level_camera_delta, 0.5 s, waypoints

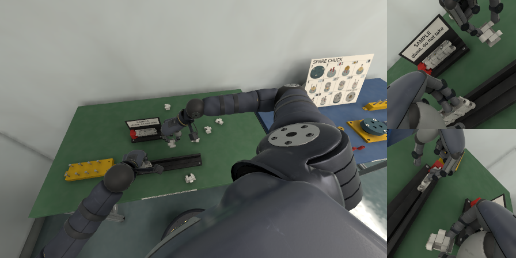R -101 564 353, -4 100 7, -99 -3 -12, 12, tips 15 26 124, 16 62 126, 7 44 68, -10 42 60, -22 41 54. L -213 582 232, -5 100 2, 16 3 -99, 24, tips 15 -26 124, 24 -67 125, 6 -64 123, -10 -40 66, -21 -39 59. Base. Head -39 54. Camera 651, 0 80 59, 100 0 0

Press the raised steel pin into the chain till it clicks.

R484500460537500506488t501506499i501494498m500500500r500499501l500500500 L499486500499500500505t500501500i500500500m500490505r500500500l500500500 E501500
